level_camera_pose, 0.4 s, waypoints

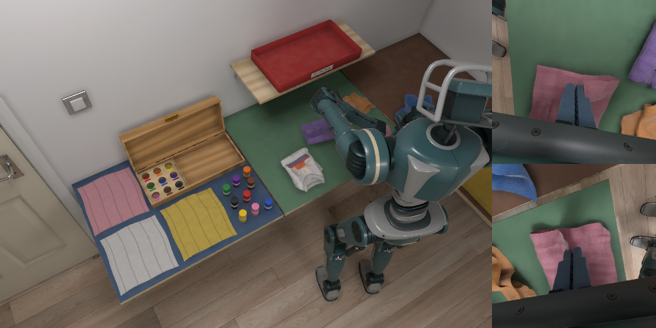R 728 1508 1139, -11 97 21, 41 23 -88, 2. L 524 1512 1049, -20 97 16, -40 -23 89, 2. Base. Camera 1570, 2 84 54, 100 -2 0
R682877535489597521541523412002 L631878512480597516460477589002 B500500500

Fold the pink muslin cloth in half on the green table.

R684882529486595527541530414000 L633883507484596525461471587000
